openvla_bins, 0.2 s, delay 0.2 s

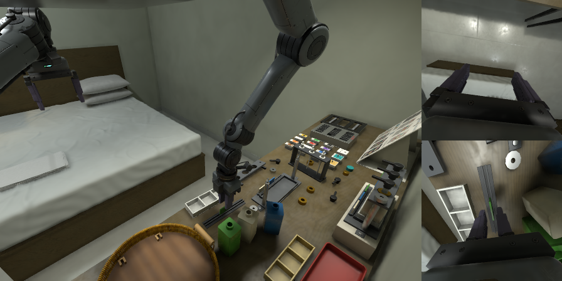R 54 224 730, 1 86 51, 60 40 -69, 24. L -459 -121 619, 1 86 51, -77 33 -54, 94. Base. Camera 1423, -1 -86 -51

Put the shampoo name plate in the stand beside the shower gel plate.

128 135 132 128 128 128 65 128 128 128 128 128 128 255 128 128 128
